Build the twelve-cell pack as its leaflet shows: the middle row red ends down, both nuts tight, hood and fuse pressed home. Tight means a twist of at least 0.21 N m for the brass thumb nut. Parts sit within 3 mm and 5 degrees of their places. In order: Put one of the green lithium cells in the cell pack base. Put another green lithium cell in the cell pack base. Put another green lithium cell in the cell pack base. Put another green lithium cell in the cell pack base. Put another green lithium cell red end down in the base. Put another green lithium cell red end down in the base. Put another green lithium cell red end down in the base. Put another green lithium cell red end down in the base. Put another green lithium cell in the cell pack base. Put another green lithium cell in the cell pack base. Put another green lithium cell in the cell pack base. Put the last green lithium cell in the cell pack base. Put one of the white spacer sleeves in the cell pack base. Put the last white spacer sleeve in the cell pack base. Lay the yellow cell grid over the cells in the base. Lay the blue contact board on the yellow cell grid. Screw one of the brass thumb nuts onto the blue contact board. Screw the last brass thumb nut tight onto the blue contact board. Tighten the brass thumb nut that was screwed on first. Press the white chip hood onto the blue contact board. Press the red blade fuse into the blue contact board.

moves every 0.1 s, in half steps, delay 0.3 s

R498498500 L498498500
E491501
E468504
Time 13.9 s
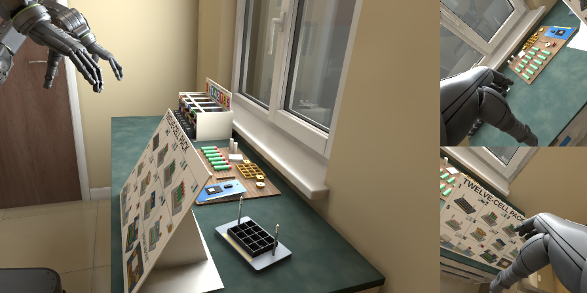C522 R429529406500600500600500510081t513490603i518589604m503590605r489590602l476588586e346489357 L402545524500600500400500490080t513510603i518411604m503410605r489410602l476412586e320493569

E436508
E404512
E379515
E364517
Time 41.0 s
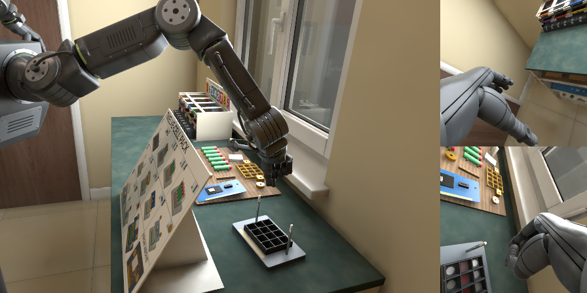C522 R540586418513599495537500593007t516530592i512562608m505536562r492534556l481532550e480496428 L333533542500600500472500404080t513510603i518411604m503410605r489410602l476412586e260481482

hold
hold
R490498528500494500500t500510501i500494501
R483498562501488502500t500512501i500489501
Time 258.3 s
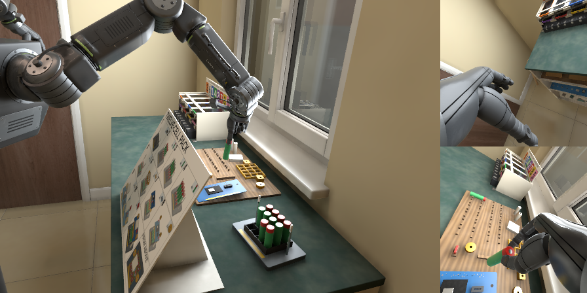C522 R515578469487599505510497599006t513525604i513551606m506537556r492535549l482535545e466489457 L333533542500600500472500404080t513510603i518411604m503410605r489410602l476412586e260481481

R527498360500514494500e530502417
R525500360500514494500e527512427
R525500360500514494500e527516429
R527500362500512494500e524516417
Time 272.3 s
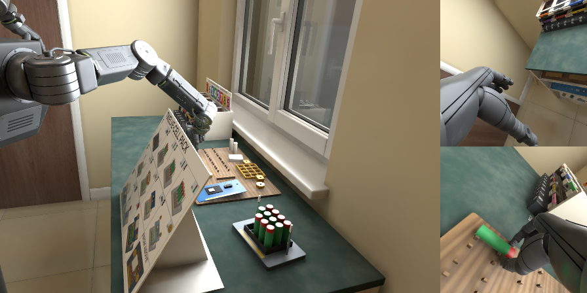C522 R483615537500600500469500595010t513523605i513555605m506537561r492534554l482533549e440525492 L333533542500600500472500404080t513510603i518411604m503410605r489410602l476412586e260480481

Rt500504499m500500499r500500499l500500499
Rm500500498r500500498l500500498
R501498498
Rm500500498r500500498
hold
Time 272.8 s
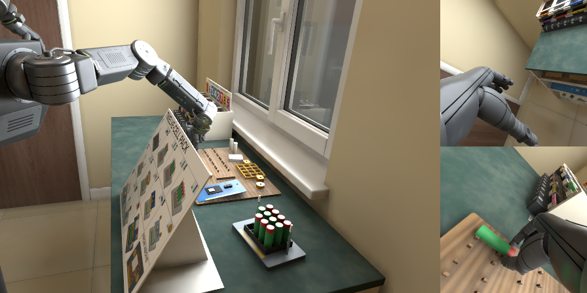C522 R483615537500600500469500595008t513524605i513552606m506537562r492534555l482533550e440525492 L332533542500600500472500404080t513510603i518411604m503410605r489410602l476412586e260480481

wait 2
R499496498
R499494498
R499492498
R497486497
R495482496
R491474495
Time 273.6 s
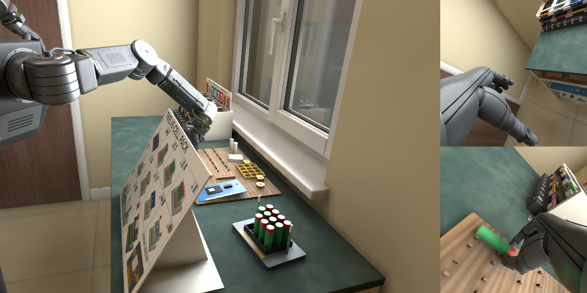C522 R483615537500600500469500595007t513525605i513552605m506537559r492534553l482533548e440525492 L333533542500600500472500404080t513510603i518411604m503410605r489410602l476412586e260480481

R487468494
R483464493
R479464492e481464501
R474466490e488456497
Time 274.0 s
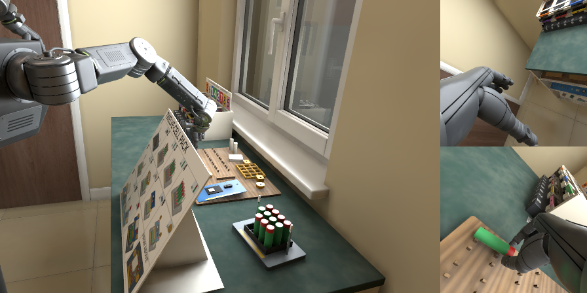C522 R482612536500600500469500595007t512525605i513553605m506537559r492534553l482533548e439523492 L333533542500600500472500404080t513510603i518411604m503410605r489410602l476412586e260480481

R470468487e491450493
R468472487e490454493
R468476487499502502500e494458492
R478476490497506510500e505470491
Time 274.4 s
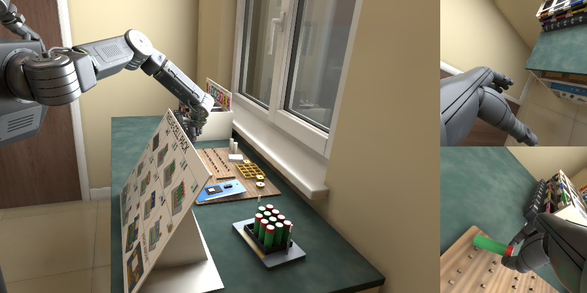C522 R479607536500600500469500595007t512525605i513553605m506537559r492534553l482533548e436517493 L332533542500600500472500404080t513510603i518411604m503410605r489410602l476412586e260481481

R490476493495510519500
R499472496491514531500
R505470497490518535500
R506472500492518535500
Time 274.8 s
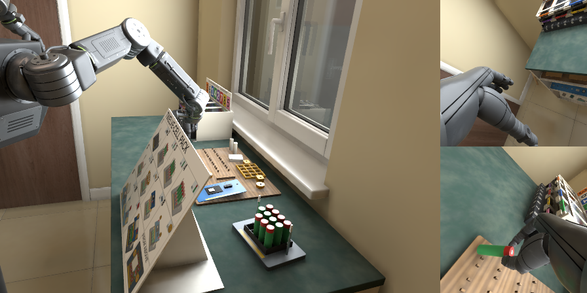C522 R475603534499600500470500596007t512525605i513553605m506537559r492534553l482533548e435509491 L332533542500600500472500404080t513510603i518411604m503410605r489410602l476412586e260481481

R504476499494516529500
R502484499496510522500
hold
hold
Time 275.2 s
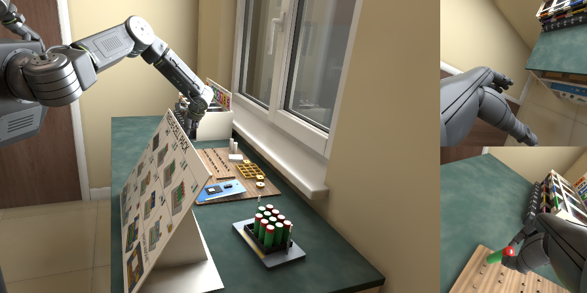C522 R474599534482598496479500598007t512525605i513553605m506537559r492534553l482533548e439508490 L333533542500600500472500404080t513510603i518411604m503410605r489410602l476412586e260481481

hold
R499498498
hold
R503494497t501505499i501495499l500501499
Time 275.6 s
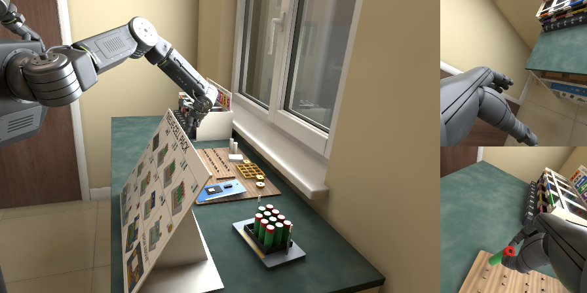C522 R474597534473596495483500599007t512525605i513553605m506537559r492534553l482533548e441509489 L333533542500600500472500404080t513510603i518411604m503410605r489410602l476412586e260481481

R523480486501504498500t501507498i501493498m500500498r500501498
R546460471501506496500m500500497l500501498
R571444449502510494500t501508498i501493498r500500498
R584436430500512494500m500500498r500500498l500501498e536460467
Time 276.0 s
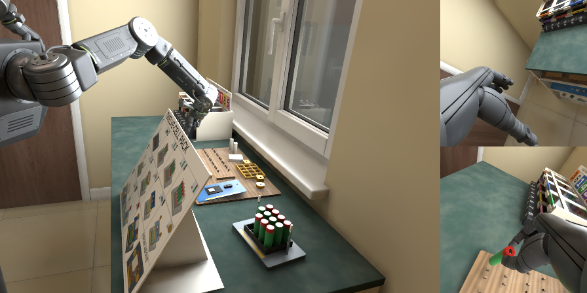C522 R474596534472596495483500599007t512525605i513552605m506537559r492534553l482533548e441509489 L333533542500600500472500404080t513510603i518411604m503410605r489410602l476412586e260481481

R586444410500514494500
R582454394500516494500
R575464382500516494500
R570470377500516494500
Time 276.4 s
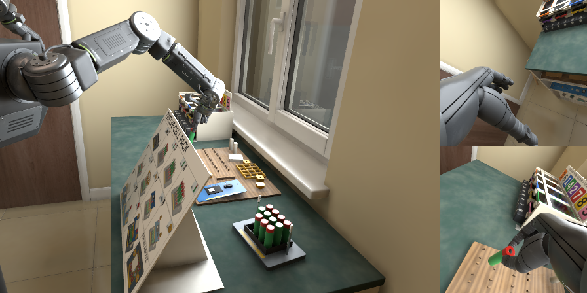C522 R484589527475597497488500599006t513526605i513552605m506537556r492535550l482534546e444504486 L333533542500600500472500404080t513510603i518411604m503410605r489410602l476412586e260481481

R568474372500516494500e545470452
R564476371500514494500
R561478367500514494500e551468438
R557482364500514494500e552468427
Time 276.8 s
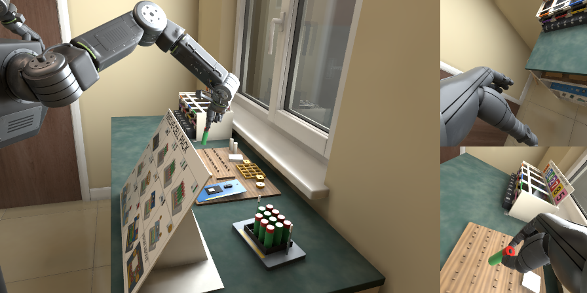C522 R497583510478598499497500600006t513526605i513552605m506537556r492535549l482535545e450498479 L333533542500600500472500404080t513510603i518411604m503410605r489410602l476412586e260481481

R551484363497514495500e551470423
R548486362497514495500e552468413
R542490360497514495500e547474416
R538492359500514494500e542480416
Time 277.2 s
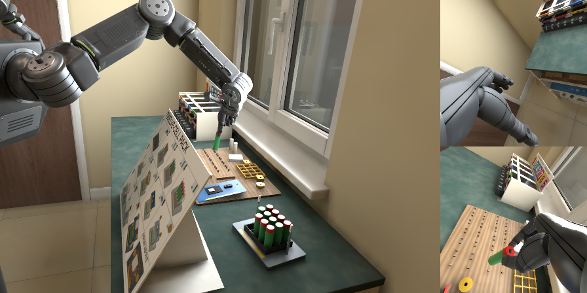C522 R507579490482598501505499600006t513526605i513552605m506537556r492535549l482535545e458493470 L333533542500600500472500404080t513510603i518411604m503410605r489410602l476412586e260481481

R532496357498514493500e540482410
R528496356497512495500e536488410
R526498356497512495500e534496416
R526498356499512496500e533500414
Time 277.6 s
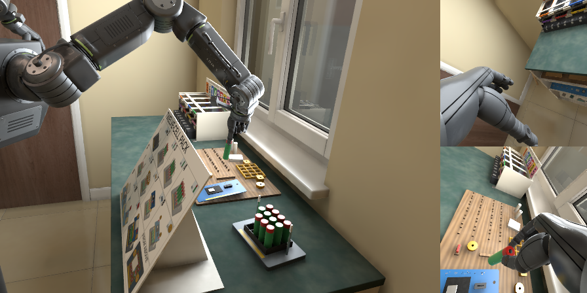C522 R514578470484599502512500599006t513526605i513552605m506537556r492535549l482535545e466488456 L333533542500600500472500404080t513510603i518411604m503410605r489410602l476412586e260481481

R526500356499512496500e530502409
R526500358497514495500e528510415
R529502363498514493500e526518424
R530502371498514493500e524526436
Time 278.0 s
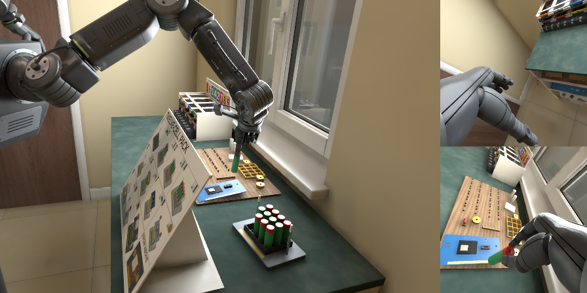C522 R520577445488599503520500598006t513526605i513552605m506537556r492535549l482535545e472487441 L333533541500600500472500404080t513510603i518411604m503410605r489410602l476412586e260481481

R532502388498514493500e524528446
R530502409497512495500e519528455
R521502440
hold
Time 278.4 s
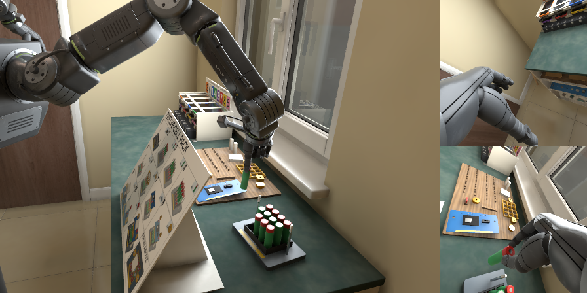C522 R525578423491600503527499596006t513526605i513552605m506537556r492535549l482535545e477489428 L333533541500600500472500404080t513510603i518411604m503410605r489410602l476412586e260481481

R502498486499502498500
R499498496
hold
hold
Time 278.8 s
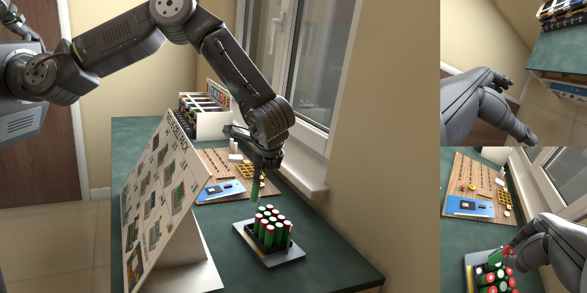C522 R529578411493600503532500595006t513526605i513552605m506537556r492535549l482535545e479493422 L333533541500600500472500404080t513510603i518411604m503410605r489410602l476412586e260481481

hold
hold
R496498499
R494496500
hold
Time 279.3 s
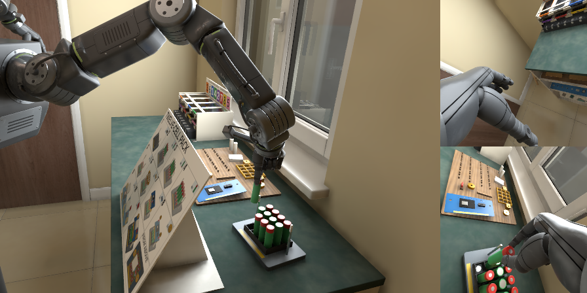C522 R529578411494600502532500595006t513526605i513552605m506537556r492535549l482535545e479493422 L333533541500600500472500404080t513510603i518411604m503410605r489410602l476412586e260481481

hold
R498498499
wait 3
R497524497500500494500
R497552497501502490500
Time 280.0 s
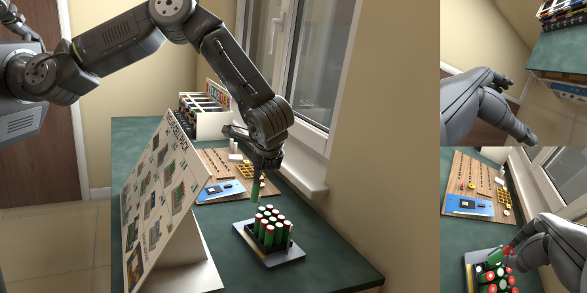C522 R529578411494600502532500595006t513526605i513552605m506537556r492535549l482535545e479492422 L333533542500600500472500404080t513510603i518411604m503410605r489410602l476412586e260481481

R497576497
R497586497
R497580497
R496566499
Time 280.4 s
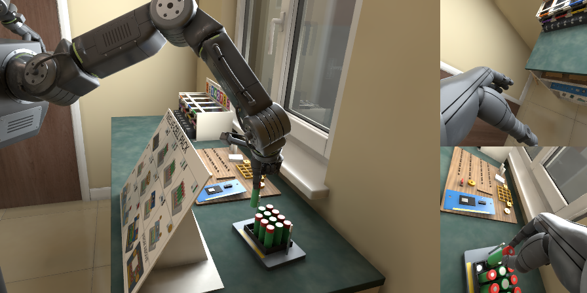C522 R529583411497600503533499594006t513526605i513552605m506537556r492535549l482535545e480494422 L333533542500600500472500404080t513510603i518411604m503410605r489410602l476412586e260481481

R498552499
R498542499
R498528499
hold
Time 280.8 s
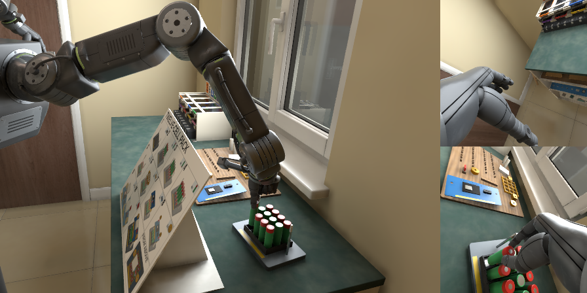C522 R529596411498600503533498594006t513526605i513552605m506537556r492535549l482535545e483501418 L333533541500600500472500404080t513510603i518411604m503410605r489410602l476412586e260481481

hold
hold
hold
R497498497t501505499i501495499m500500499
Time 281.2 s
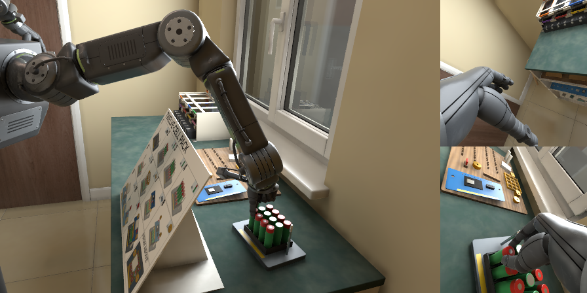C522 R529600411498600503533498594006t513526605i513552605m506537556r492535549l482535545e484504417 L333533541500600500472500404080t513510603i518411604m503410605r489410602l476412586e260481481

Rt500502500i500498500m500500499
Rt500499500i500501500m500500501
R497498497t500499500m500500501
Rt500498500i500502500
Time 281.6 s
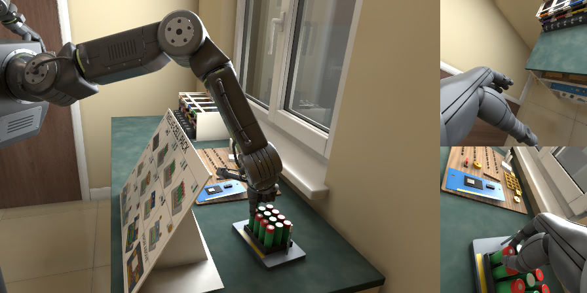C522 R529600411498600503533498594007t513525605i513552605m506537555r492535549l482535545e484504417 L333533542500600500472500404080t513510603i518411604m503410605r489410602l476412586e260481481

Rt500498500i500502500
Rt500497500i500503500
Rm500500502r500500502l500499502
Rm500499504r500500503
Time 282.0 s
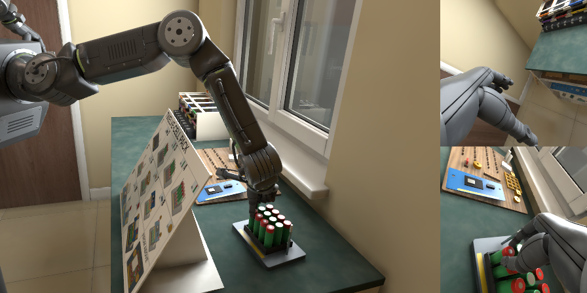C522 R529600411498600503533498594010t512523605i513554606m506537556r492535549l482535545e484504417 L333533542500600500472500404080t513510603i518411604m503410605r489410602l476412586e260481481

Rr500500503l500500502
Rm500499503r500500503l500500501
Ri499501500m499500502l500500501
Rr500499503l501499503
Rm500501502
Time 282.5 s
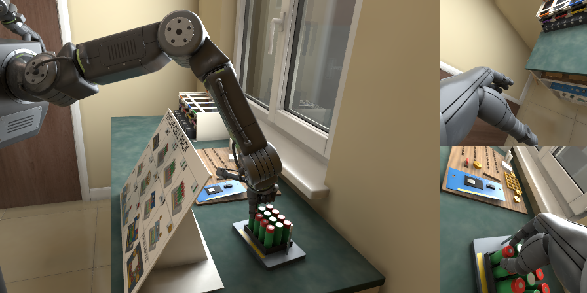C522 R529600411498600503533498594013t512521605i513557606m506537559r492535551l482534547e484504417 L333533542500600500472500404080t513510603i518411604m503410605r489410602l476412586e260481481

hold
hold
R498472499
R498446499e488466513
R498422508e479448523
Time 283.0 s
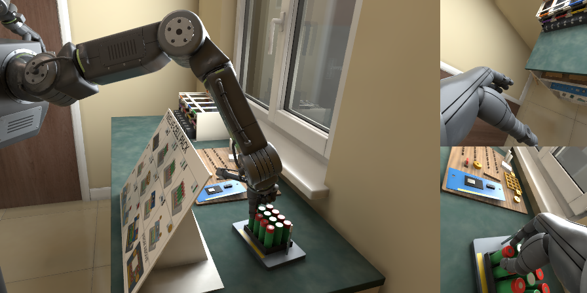C522 R529600411498600503533498594014t512521605i512558606m506537562r492534556l482533550e484504417 L333533542500600500472500404080t513510603i518411604m503410605r489410602l476412586e260481481

R497414518e475442528
R496432534
R496460545500500500500
R496482536
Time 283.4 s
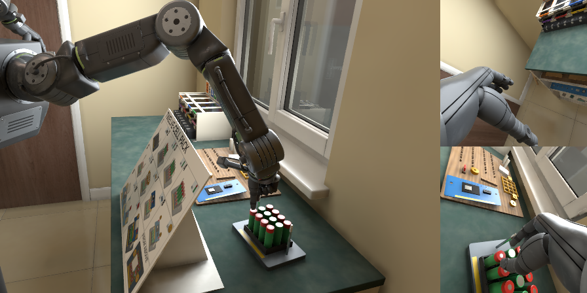C522 R529592411498600503533498594014t512521605i512558606m506537562r492534556l482533550e483500418 L333533542500600500472500404080t513510603i518411604m503410605r489410602l476412586e260481481

hold
R498496508
R498498501
hold
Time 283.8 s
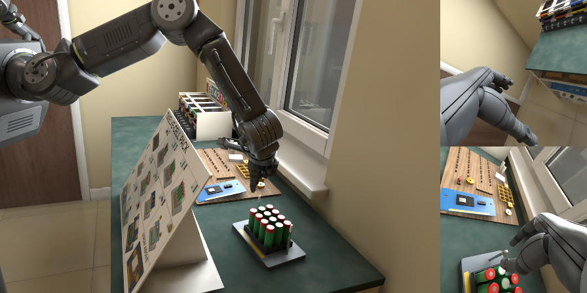C522 R529586418498600502533498594014t512521605i512558606m506537562r492534556l482533550e480493423 L333533542500600500472500404080t513510603i518411604m503410605r489410602l476412586e260480481

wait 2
Rt500497501i501504501m499500504
Rt500487501i500515501m499502517
Rt500477500i505524500m498520535
Rt500474498i505522499m500546537
Rt500481497i505516497m501547522
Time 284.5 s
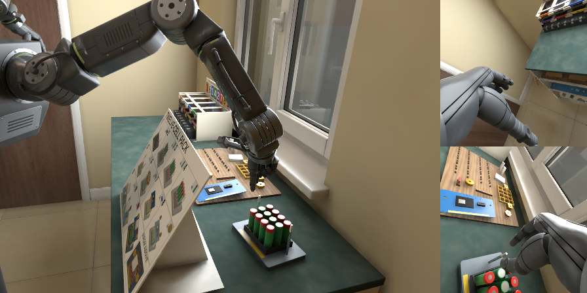C522 R529586418498600502533498594014t512521605i512558606m506537563r492534556l482533550e479493424 L333533542500600500472500404080t513510603i518411604m503410605r489410602l476412586e260480481

Ri504508498
Rm501514500
hold
hold
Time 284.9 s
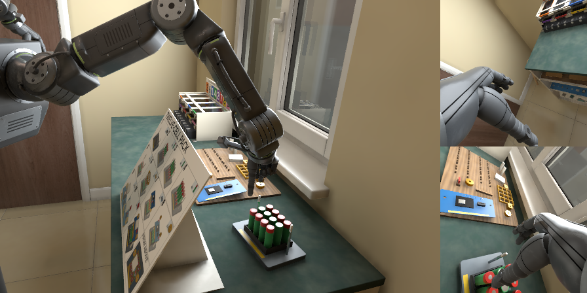C522 R529586418498600503533498594075t512493604i517585605m504576606r492534556l482533550e479493424 L333533542500600500472500404080t513510603i518411604m503410605r489410602l476412586e260480481

hold
R496498534499500498500t500508501i500497501m500497499
R494498571499502496500t500514501i500491501m500491499
R492498608497504495500t500515501i500487501m500489500
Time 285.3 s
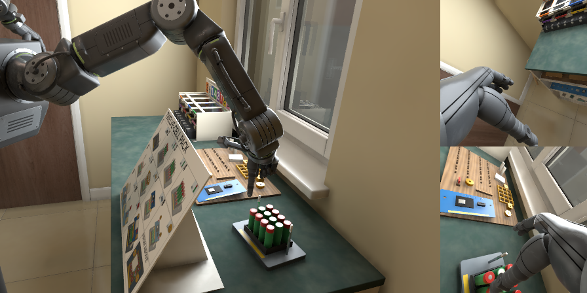C522 R529586418498600503533498594081t512490603i520589604m505590606r492534556l482533550e479493424 L333533542500600500472500404080t513510603i518411604m503410605r489410602l476412586e260480481

R490498630497504495500t500513500i500488500m500487500
R489498642498504493500t500513500i500489499m500487500e471472558
R489500647498504493500t500512500i500489500m500488500e471476558
R489502647498506493500t500507500i500488500m500488500e473484559
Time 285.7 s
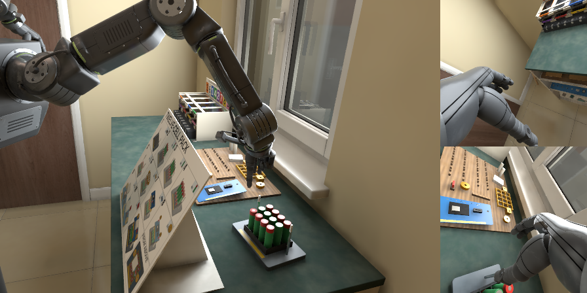C522 R528586429500600501534499594062t512504604i520578606m505580605r492534556l482533550e478491428 L333533541500600500472500404080t513510603i518411604m503410605r489410602l476412586e260480481

R489506649498506493500t500504500i500495500m500495500e476492564
R489508649498504493500i500495500m500495500e477500566
R489510649498504493500t501503500i500499500m500499500e478508569
R489512649498504493500t501500500i500498500m500498500e477516573
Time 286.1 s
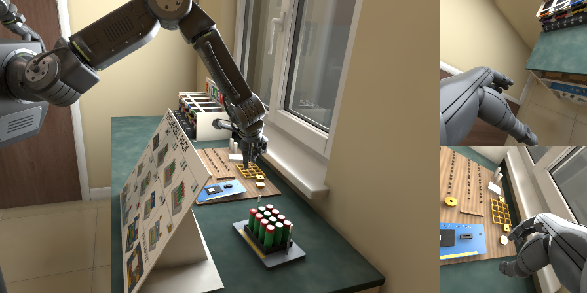C522 R527586453504600499537499593035t512516604i520563605m505564605r492534556l482533550e473487438 L333533542500600500472500404080t513510603i518411604m503410605r489410602l476412586e260481481

R489512649498506493500t500503500i500498500m500498500e470526589
R491512647498506493500t500499500i500499500m500499500e455540616
R491512649498506493500e438556636
R491514649498504493500t500499500e425574641
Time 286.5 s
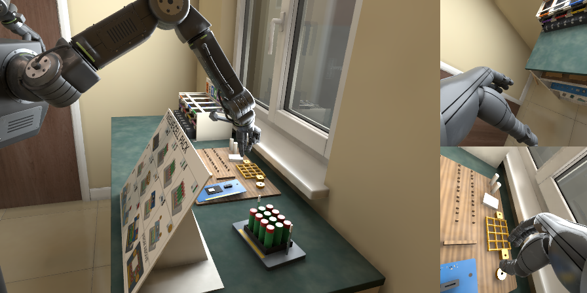C522 R526588477507600497539500592031t513518604i520561605m505562605r492534556l482533550e470488449 L333533542500600500472500404080t513510603i518411604m503410605r489410602l476412586e260481481

R488516651498504491500e416588634
R486516650498504491500e422594613
R487518648498504491500e439592584
R488526638498504493500e458590559
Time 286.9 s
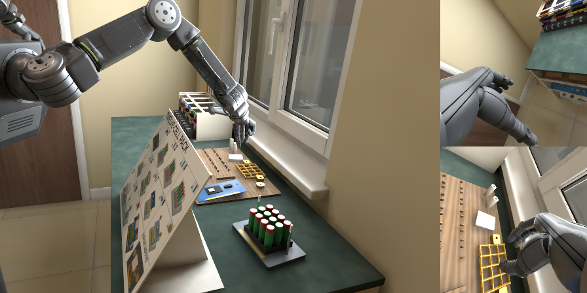C522 R526590500511599494542501591030t513518604i520560605m505561605r492534556l482533550e461495469 L333533542500600500472500404080t513510603i518411604m503410605r489410602l476412586e260480481

R491534626e476594541
R493540606499502496500e492590527
R495542584e496584515
R495532553
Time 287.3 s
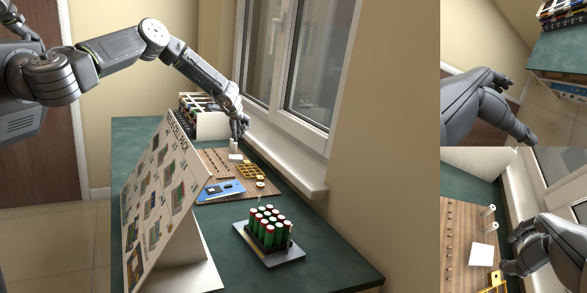C522 R524594523514599492545501589030t513518604i520560605m505561605r492534556l482533550e451509484 L332533542500600500472500404080t513510603i518411604m503410605r489410602l476412586e260481481

R498516529
R499504510
hold
hold
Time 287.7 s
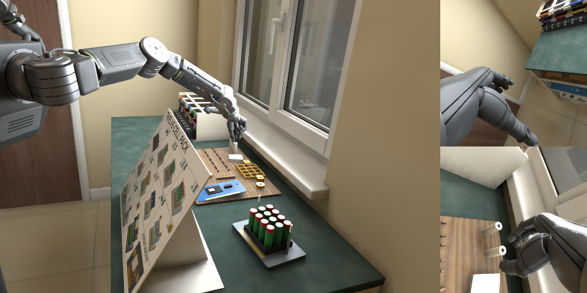C522 R523600535515598491545501589030t513518604i520560605m505561605r492534556l482533550e449522488 L333533542500600500472500404080t513510603i518411604m503410605r489410602l476412586e260481481

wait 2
R501498498
R503498497
hold
R501498496
hold
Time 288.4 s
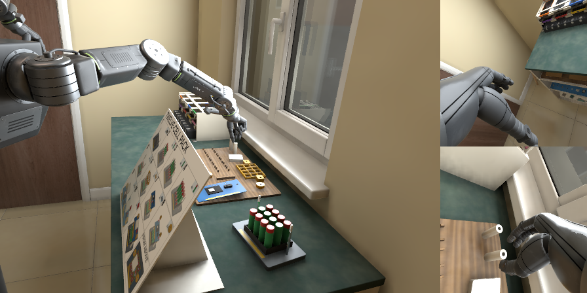C522 R523601537515598492545501589030t513518604i520560605m505561605r492534556l482533550e449524488 L333533542500600500472500404080t513510603i518411604m503410605r489410602l476412586e260481481

hold
R499508496
R498520493
R498528493
R499528496
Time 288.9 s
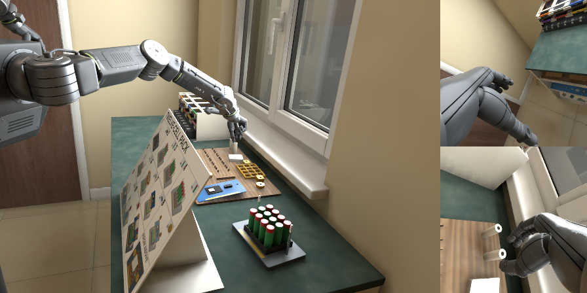C522 R524601537515598492545501589030t513518604i520560605m505561605r492534556l482533550e450524487 L333533542500600500472500404080t513510603i518411604m503410605r489410602l476412586e260481481

hold
R499508498502500501500
hold
hold
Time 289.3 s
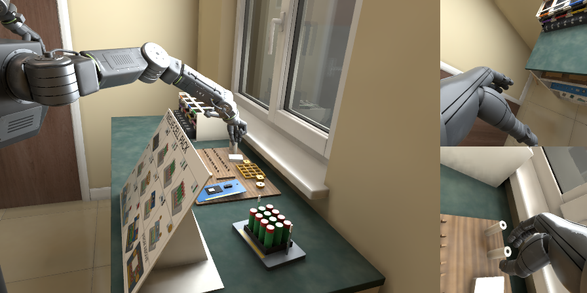C522 R524605536515598491545501589030t513518604i520560605m505561605r492534556l482533550e450526487 L333533542500600500472500404080t513510603i518411604m503410605r489410602l476412586e260481481

hold
hold
hold
Rt500503500i500497500m500497500
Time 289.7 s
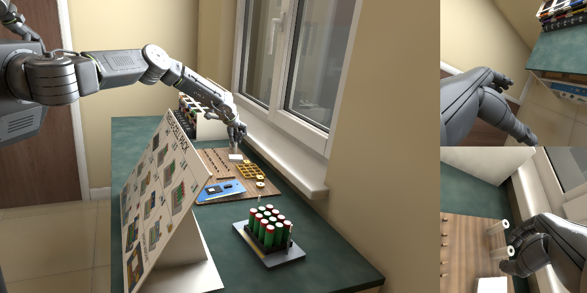C522 R524606536515599492545500589030t513518604i520560605m505561605r492534556l482533550e451527487 L333533542500600500472500404080t513510603i518411604m503410605r489410602l476412586e260481481

Rt500505500i500495500m500495500
Rt500505500i500495500
Rt500505500i500495500m500495500
Rt500504500i500495500m500495500
Rt500504500i500495500m500495500
Rt500504500i500495500m500495500
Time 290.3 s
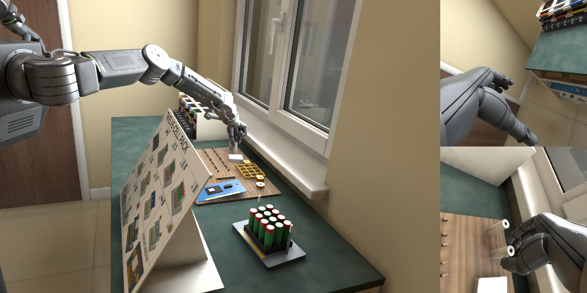C522 R524606536515599492545500589021t513523604i520555605m505556605r492534556l482533550e451527487 L333533542500600500472500404080t513510603i518411604m503410605r489410602l476412586e260481481

Rt500504500i500494500m500495500
Rt500499500i500499500m500495500
Rt500504499i499498499m500499499
Rt501509497i499496498m500499498r500500498l500500499
